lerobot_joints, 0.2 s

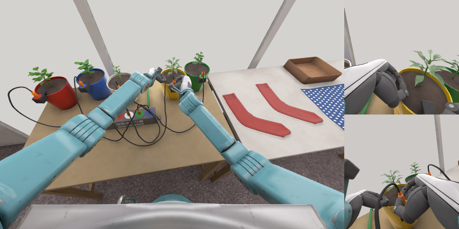R joints 35 2 -38 82 -26 -43 109, 644 -5 160, 60 62 -50, 77 -61 16, 2, tips 21 35 105, 19 58 108, 6 45 62. L joints 55 6 -44 52 18 -32 84, 719 40 128, 36 -68 -64, -89 -46 -1, 0, tips 19 -40 106, 20 -50 107, 6 -46 63. Torso joints 326. Base. Head 0 54. Camera 132 0 593, 59 0 -81, 0 -100 0
{"right_j1.pos": 34.5, "right_j2.pos": 2.1, "right_j3.pos": -37.9, "right_j4.pos": 82.3, "right_j5.pos": -25.7, "right_j6.pos": -43.5, "right_j7.pos": 109.1, "right_grip.pos": 2, "right_thumb_x.pos": 21.1, "right_thumb_y.pos": 35.0, "right_thumb_z.pos": 105.4, "right_index_x.pos": 19.1, "right_index_y.pos": 58.1, "right_index_z.pos": 107.6, "right_middle_x.pos": 6.2, "right_middle_y.pos": 45.5, "right_middle_z.pos": 62.2, "left_j1.pos": 55.5, "left_j2.pos": 6.1, "left_j3.pos": -43.9, "left_j4.pos": 52.4, "left_j5.pos": 17.5, "left_j6.pos": -32.0, "left_j7.pos": 83.5, "left_grip.pos": 0, "left_thumb_x.pos": 19.1, "left_thumb_y.pos": -40.1, "left_thumb_z.pos": 106.0, "left_index_x.pos": 19.6, "left_index_y.pos": -49.5, "left_index_z.pos": 106.9, "left_middle_x.pos": 6.4, "left_middle_y.pos": -45.7, "left_middle_z.pos": 63.0, "t1.pos": 326.5, "forward.pos": 0.0, "left.pos": 0.0, "turn_left.pos": 0.0, "pan.pos": 0.0, "tilt.pos": 53.9}

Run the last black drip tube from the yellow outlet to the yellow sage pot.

{"right_j1.pos": 34.8, "right_j2.pos": 3.3, "right_j3.pos": -38.5, "right_j4.pos": 81.1, "right_j5.pos": -23.3, "right_j6.pos": -41.7, "right_j7.pos": 108.3, "right_grip.pos": 0, "right_thumb_x.pos": 19.6, "right_thumb_y.pos": 53.1, "right_thumb_z.pos": 94.6, "right_index_x.pos": 22.3, "right_index_y.pos": 39.7, "right_index_z.pos": 95.5, "right_middle_x.pos": 6.2, "right_middle_y.pos": 45.5, "right_middle_z.pos": 62.1, "left_j1.pos": 55.4, "left_j2.pos": 5.8, "left_j3.pos": -44.1, "left_j4.pos": 51.3, "left_j5.pos": 17.7, "left_j6.pos": -31.2, "left_j7.pos": 83.3, "left_grip.pos": 0, "left_thumb_x.pos": 20.0, "left_thumb_y.pos": -55.7, "left_thumb_z.pos": 96.0, "left_index_x.pos": 22.5, "left_index_y.pos": -36.7, "left_index_z.pos": 97.7, "left_middle_x.pos": 6.0, "left_middle_y.pos": -44.9, "left_middle_z.pos": 62.1, "t1.pos": 325.6, "forward.pos": -0.1, "left.pos": 0.1, "turn_left.pos": 0.0, "pan.pos": 0.0, "tilt.pos": 53.9}
